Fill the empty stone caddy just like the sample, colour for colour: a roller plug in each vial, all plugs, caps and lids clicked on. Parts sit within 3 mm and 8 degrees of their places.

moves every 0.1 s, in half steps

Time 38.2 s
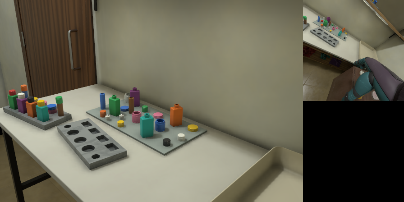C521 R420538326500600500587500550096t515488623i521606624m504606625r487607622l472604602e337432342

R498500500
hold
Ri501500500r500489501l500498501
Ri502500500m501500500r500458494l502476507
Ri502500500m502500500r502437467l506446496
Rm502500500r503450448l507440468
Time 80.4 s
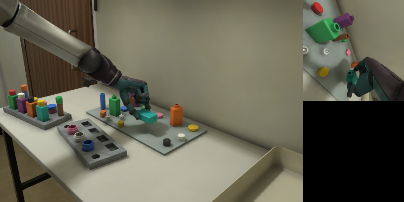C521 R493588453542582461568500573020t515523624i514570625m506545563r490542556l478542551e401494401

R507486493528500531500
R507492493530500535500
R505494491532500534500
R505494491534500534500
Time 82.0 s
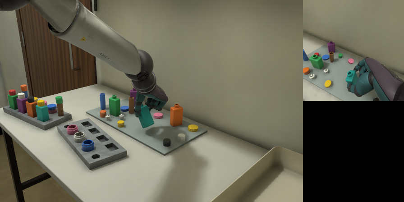C521 R495587452470591528568500573020t514523624i514570625m506545563r490542556l478542551e447494357

R505502493532500534500
R505502493532500534500
R505502493532500534500
R505504493532500534500
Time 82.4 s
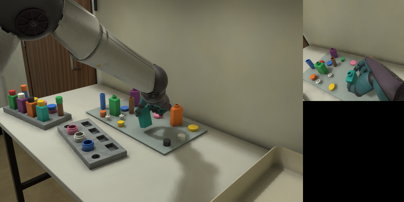C521 R495587452454578543568501573020t514523624i514570625m506545563r490542556l478542551e458503346

R503504494532500534500
R501510496528500529500
R501518496
R498522498
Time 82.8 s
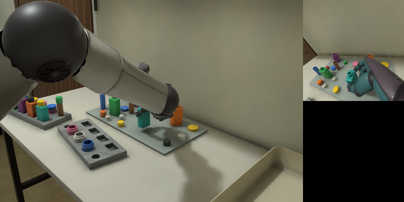C521 R495588452442561553568500573020t514523624i514570625m506545563r490542556l478542551e467515338

R498518498
hold
hold
hold
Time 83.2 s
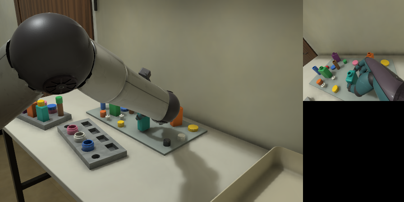C521 R495590452441560554568500573020t514523624i514570625m506545563r490542556l478542551e468517337

hold
hold
hold
R496498500
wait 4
R498500498
R498504498
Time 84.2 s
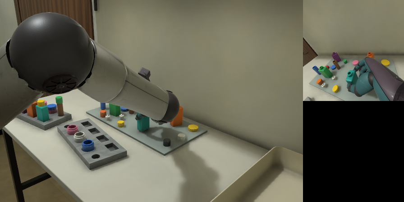C521 R495590452441560554568500573020t514523624i514570625m506545563r490542556l478542551e468517337

R498508498
R498510500
R498510500
hold
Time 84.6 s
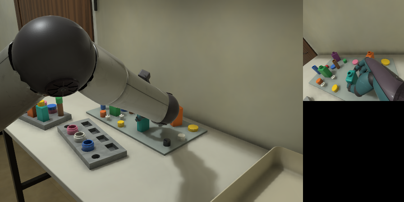C521 R495591452441560554568500573020t515523624i514570625m506545563r490542556l478542551e469518337

R498498498
hold
Rt499514497r500501500
hold
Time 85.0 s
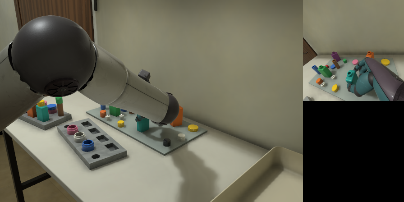C521 R495591452441560554568500573020t514523624i515570625m506545563r490543556l478542551e469518337

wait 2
Rt500509498i502492498
Rt500501500i500499500
Rt500498500i500502500
R498498500t500496500i500503500
Rt500492500i500507500m500500502r500499501l500499501
Ri500507500m500499506r500500503l501497503
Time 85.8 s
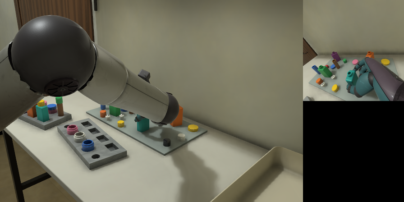C521 R495591452441560554568501573027t514518624i515575625m506545563r490543556l478542551e469518337

Rm500500506r500499504l500499504
Rt500499500i500501500m500500506l501498504
R498498498502502500500m500500505r500497504l501499505
R501496496t501500500m500499504r500498504
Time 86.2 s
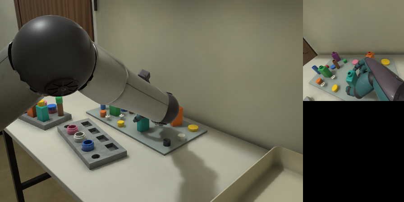C521 R495591452442560554568500573033t514514624i515579625m506544571r490541561l479539556e469518337

R507490489m500499503
R518478482r500500502l500500502
R527468473m500500501r500500502
R532464468
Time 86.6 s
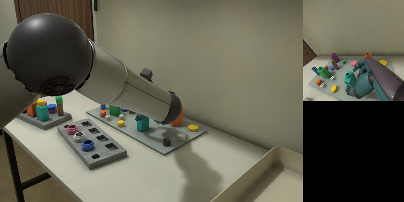C521 R497589450442560555569500573032t515514624i515579625m506543574r490540565l478539559e468517335

R528466468
hold
R507488489
hold
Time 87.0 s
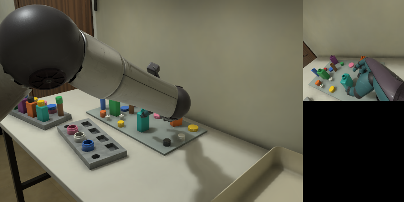C521 R501585446442560555569500573032t515514624i515579625m506543574r490540566l478539560e466515334

hold
hold
R496492500491502489500
R494486503479502478500
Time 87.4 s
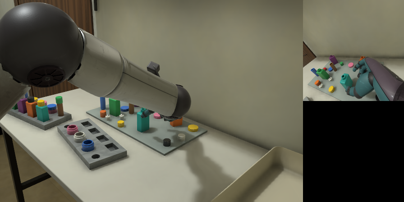C521 R501584446444562554569500572032t515514624i515579625m506543574r490540566l478539560e466514334

R493480505470504469500
R491480505468504468500
R492480503466504466500
R492480503466504466500
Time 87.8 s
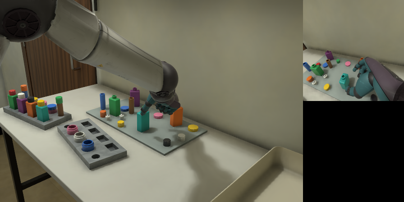C521 R501582446457580542571500571032t515514624i515579625m506543574r490540566l478539560e456502343

R492478503466502466500
R495478505466502466500
R494478503466502466500
R494480503466504466500
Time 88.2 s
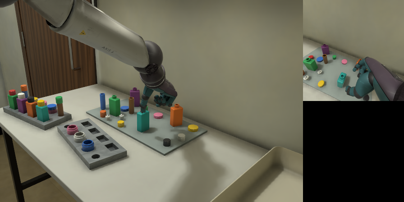C521 R501580446474593526571501570032t515514624i515579625m506543574r490540566l478539560e444492354

R492480503466504466500
R493482505466504466500
R493484505468504468500
R495488505470502469500
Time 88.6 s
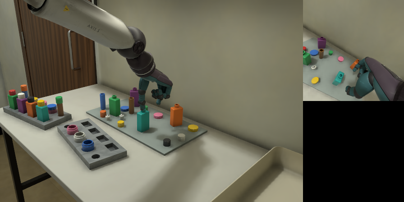C521 R500578446492599508573500568032t515514624i515579625m506543574r490540566l478539560e432486364

R496492500479502478500
R498494500
hold
hold
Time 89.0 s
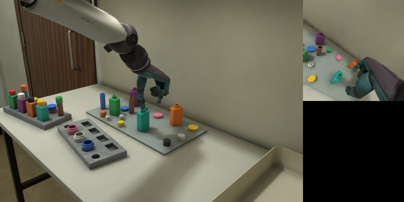C521 R501577446500600501574500568032t515514624i515579625m506543574r490540566l478539560e427485369

R500498498500500498500
hold
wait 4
R500500496
hold
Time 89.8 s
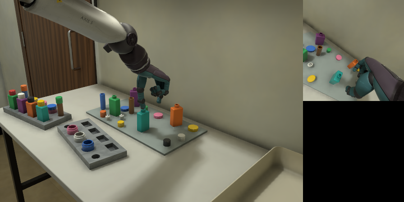C521 R501577446501600501574499568032t515514624i515579625m506543574r490540566l478539560e426485369

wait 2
R500498498
Rt500497501i501504501m500500504
Rt500490501i503513501m499502520
Rt500481500i505518501m499523542
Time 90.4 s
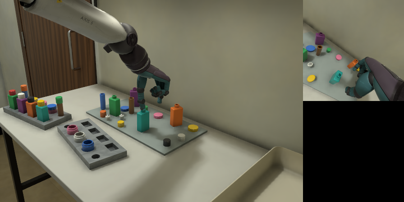C521 R501577446501600501574499568039t515510625i516584626m506543582r490540566l478539560e426485369

Rt500479498i506521498m500555544
Rt500484497i506514497m501553527
Rt500492498i504507498m501536508
Rm501517500
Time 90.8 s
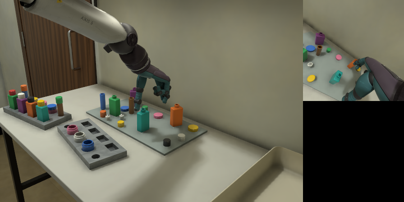C521 R501577446501600501574499568096t515489623i523605624m506598626r490540566l478539560e426485369

hold
hold
hold
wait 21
R496502500500516500500t500515502i500487502m500490500
